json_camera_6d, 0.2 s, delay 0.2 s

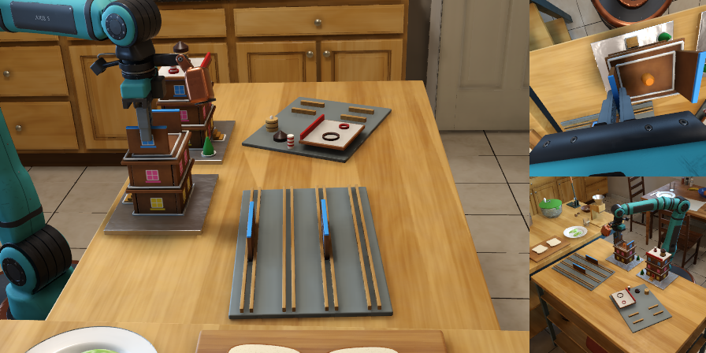R -231 -85 1393, 5 89 45, 8 -46 89, 8. Base. Camera 1597, -5 -89 -45
{"arm": {"position": [-0.231, -0.085, 1.393], "rotation": [-0.995, 0.005, 0.097, 0.085, -0.455, 0.886], "gripper": 0.008}, "base": [0.000, 0.000, 0.000]}

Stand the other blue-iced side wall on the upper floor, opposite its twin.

{"arm": {"position": [-0.230, -0.075, 1.398], "rotation": [-0.995, 0.006, 0.100, 0.086, -0.455, 0.886], "gripper": 0.009}, "base": [0.000, 0.000, 0.000]}
